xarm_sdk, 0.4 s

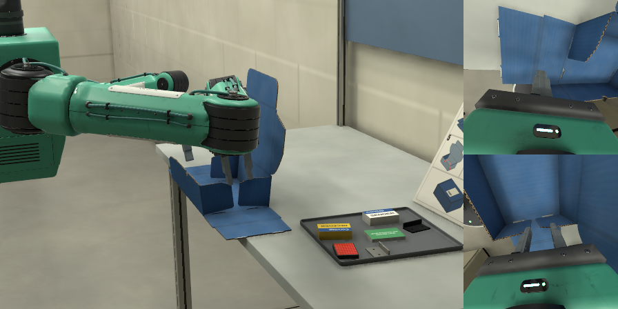R 541 -95 87, 15 2 -99, 99 3 15, 40. L 501 235 57, 11 -29 -95, -2 -96 28, 0. Base. Camera 35 -1687 602, 28 92 -27, 95 -30 -3
right.set_servo_cartesian([541.3, -94.7, 86.7, 171.6, -0.7, 91.6])
right.set_gripper_position(309)
left.set_servo_cartesian([501.5, 234.5, 56.5, 163.3, -6.4, 0.8])
left.set_gripper_position(0)
base.move(0.0, 0.0, 0.0)

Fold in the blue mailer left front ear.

right.set_servo_cartesian([541.0, -94.8, 80.5, 172.2, -0.5, 91.5])
right.set_gripper_position(320)
left.set_servo_cartesian([427.3, 235.1, 53.9, 164.9, -2.2, 0.1])
